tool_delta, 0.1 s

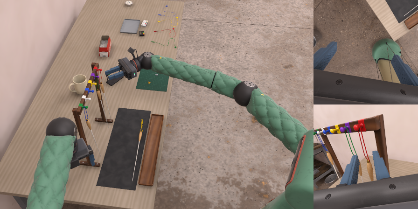R -227 1043 1131, -87 0 -50, -50 0 87, 28. L -277 959 570, 0 100 0, 87 0 50, 110. Camera 1398, 0 74 67, 100 0 0

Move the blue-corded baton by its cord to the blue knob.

R500481511500500500501 L500500500500500500500
